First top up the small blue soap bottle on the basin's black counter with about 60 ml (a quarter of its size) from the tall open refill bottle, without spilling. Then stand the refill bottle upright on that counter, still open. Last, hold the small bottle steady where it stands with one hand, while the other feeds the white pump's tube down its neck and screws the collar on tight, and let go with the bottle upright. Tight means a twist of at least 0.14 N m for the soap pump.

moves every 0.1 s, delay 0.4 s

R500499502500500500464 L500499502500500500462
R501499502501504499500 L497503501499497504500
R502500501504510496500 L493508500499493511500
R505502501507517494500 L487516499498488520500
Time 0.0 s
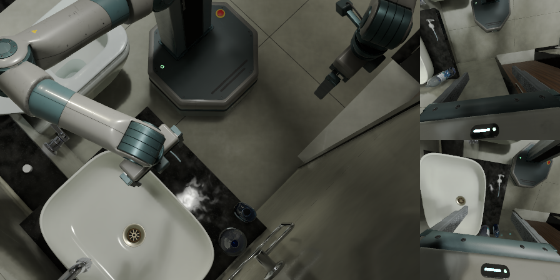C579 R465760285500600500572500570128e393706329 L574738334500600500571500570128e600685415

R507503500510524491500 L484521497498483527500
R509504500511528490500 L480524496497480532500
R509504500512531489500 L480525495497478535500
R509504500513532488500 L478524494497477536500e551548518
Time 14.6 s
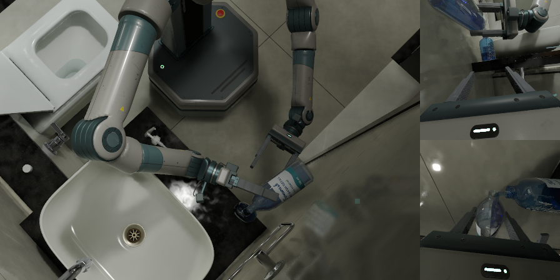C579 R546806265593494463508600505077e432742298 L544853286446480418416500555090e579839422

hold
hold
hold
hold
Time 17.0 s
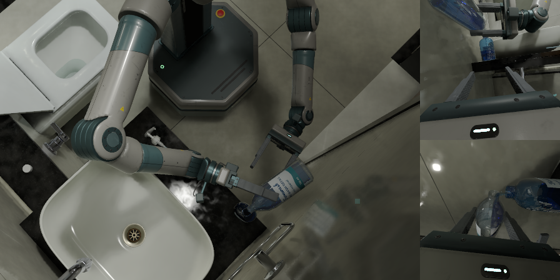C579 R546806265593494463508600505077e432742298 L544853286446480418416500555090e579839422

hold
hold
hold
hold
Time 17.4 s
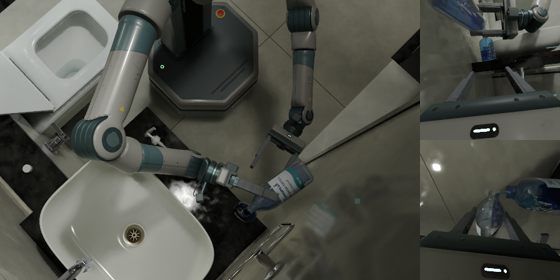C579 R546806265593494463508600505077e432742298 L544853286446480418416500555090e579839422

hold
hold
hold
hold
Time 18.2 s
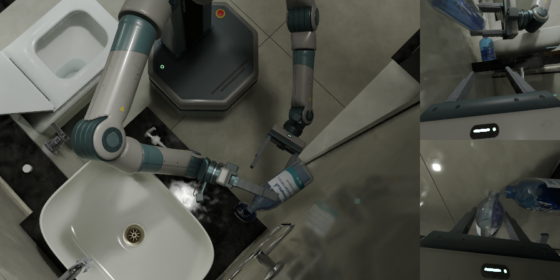C579 R546806265593494463508600505077e432742298 L544853286446480418416500555090e579839422

hold
hold
hold
hold
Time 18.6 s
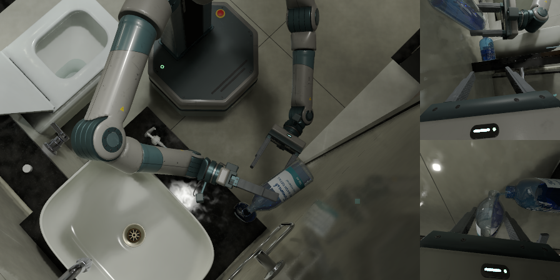C579 R546806265593494463508600505077e432742298 L544853286446480418416500555090e579839422

hold
hold
hold
hold
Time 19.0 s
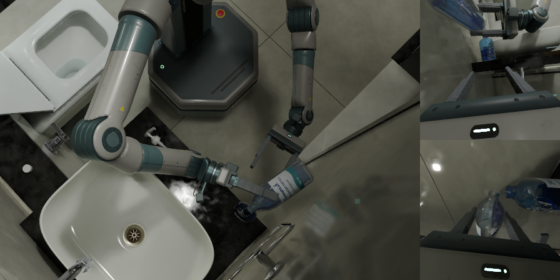C579 R546806265593494463508600505077e432742298 L544853286446480418416500555090e579839422

hold
hold
hold
hold
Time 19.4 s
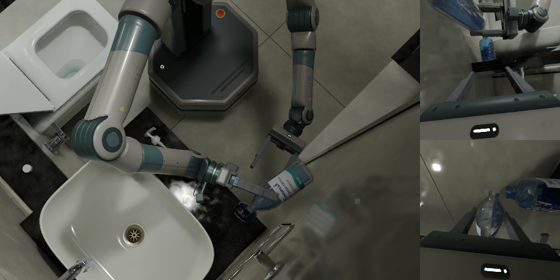C579 R546806265593494463508600505077e432742298 L544853286446480418416500555090e579839422

hold
hold
hold
R500499501500500500500
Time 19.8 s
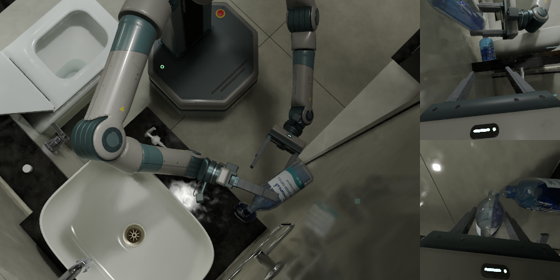C579 R546806265593494463508600505077e432742298 L544853286446480418416500555090e579839422

R500502501497500504500
R499506501493500510500
R499509501490500515500
R499509501487500518500
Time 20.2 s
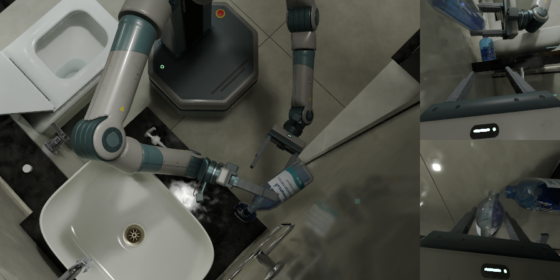C579 R546806265593494463508600505077e432742298 L544853286446480418416500555090e579839422

R499510501487500519500
R498506501486500519500
R495491503489500516500e502468507
R491473505491500512500e491461513
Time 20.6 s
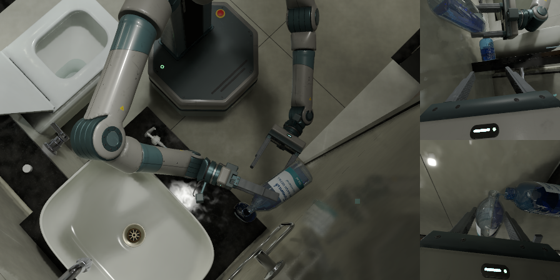C579 R546808265593500463500600499077e432740298 L544853286446480418416500555090e579839422

R486457504493499509500e481458519
R483449500493499507500e474458523
R480449492491497509500e475460525
R478453483488497511500
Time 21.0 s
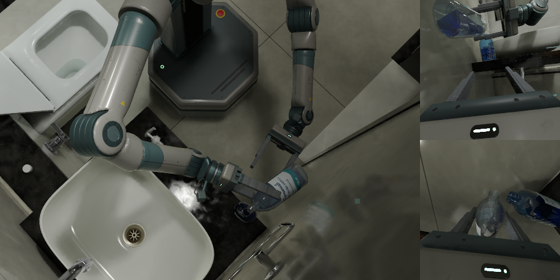C579 R545811264591514462478596485077e434733299 L544853286446479418416500555090e579839422

R477460476486496514500
R476466472484496516500e490468522
R476470470483496517500e495471519
R477473470483496517500e499474516
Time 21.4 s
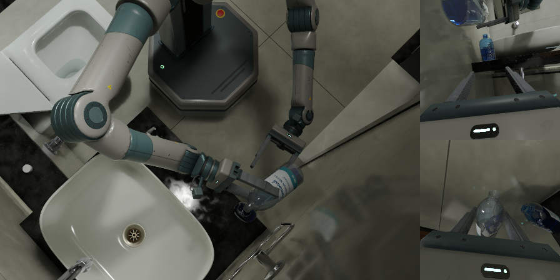C579 R541799265590520462470593477077e427718306 L544853286446479418416500555090e579839422

R478476470483495517500e503477513
R478479470483495517500
R479482470483495517500
R480485471483496517500
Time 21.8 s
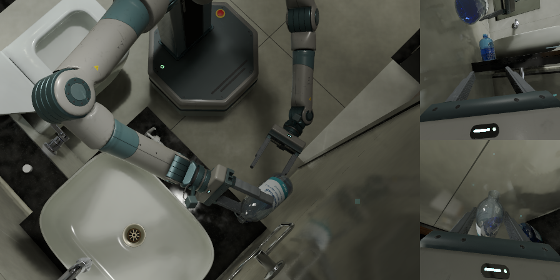C579 R533786256588530462455580459077e422706314 L544853286446479418416500555090e579839422

R481490473483496517500
R482496474483495517500
R484506476483495517500
R486517479484495517500
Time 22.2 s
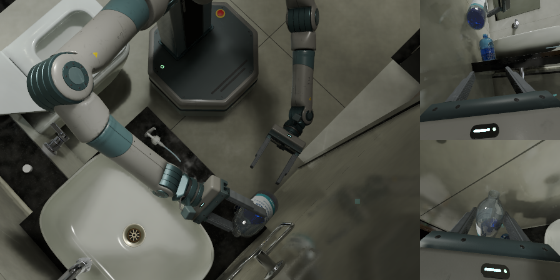C579 R526780246583539461444560443077e423698319 L544853286446479418416500555090e579839422

R491531485485496516500e497524484
R495542491486496514500e493534479
R499551497488496512500e500534477
R501553501490496510500e520523477
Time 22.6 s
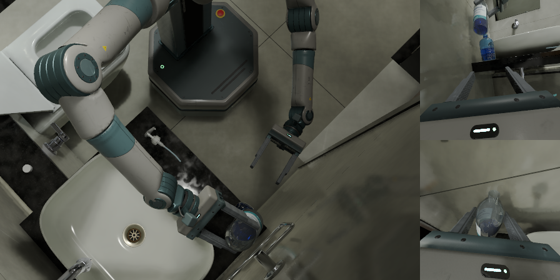C579 R520779237577547457439537430077e429693320 L544853286446479418416500555090e579839422

R502550503492497508500
R502545504493498507500
R501538503495499505500
R500532503497499504500
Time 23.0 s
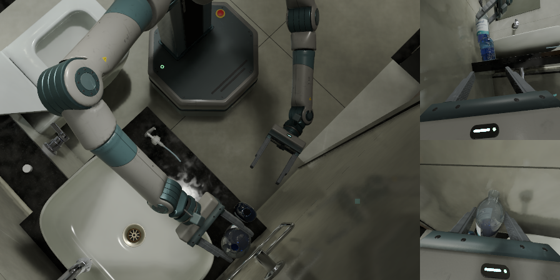C579 R518791232571552452438514423077e428701315 L544853286446480418416500555090e579840422

R499524502
R499517502e514511491
R500509502e511507494
Re508504496
